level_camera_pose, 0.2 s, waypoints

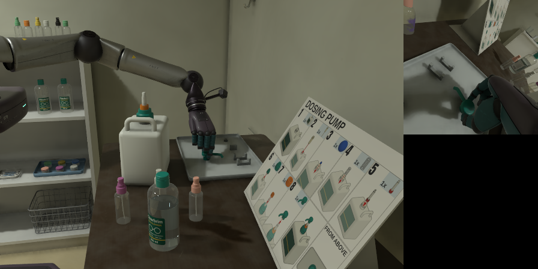R 21 446 1059, 0 100 0, 32 0 -95, 15, tips 15 25 124, 16 65 125, 7 44 71, -10 40 63, -21 39 57. Base. Camera 475, 0 34 94, 100 -1 0
R505611515500600500532500405015t500500500i500500500m500500500r500500500l500500500 B500500500

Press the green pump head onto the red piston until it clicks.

R505607514500600500541500409000t502524493i503477492m500500498r500500498l501501497
